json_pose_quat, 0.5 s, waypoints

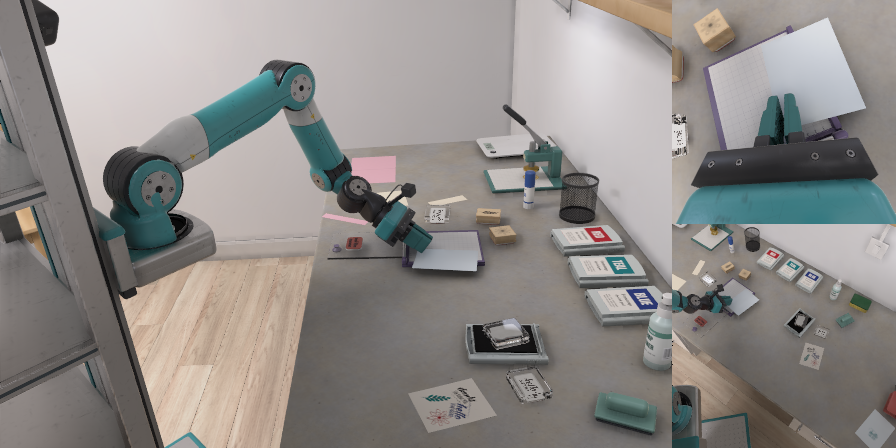R 746 -290 31, 37 -74 -56, -89 -45 0, 6. Camera -146 -1087 686, 56 70 -45, 74 -66 -9
{"arm": {"position": [0.746, -0.290, 0.031], "rotation": [0.248, 0.751, -0.461, 0.401], "gripper": 0.006}}

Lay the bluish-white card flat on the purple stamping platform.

{"arm": {"position": [0.784, -0.248, 0.029], "rotation": [0.218, 0.781, -0.412, 0.416], "gripper": 0.008}}
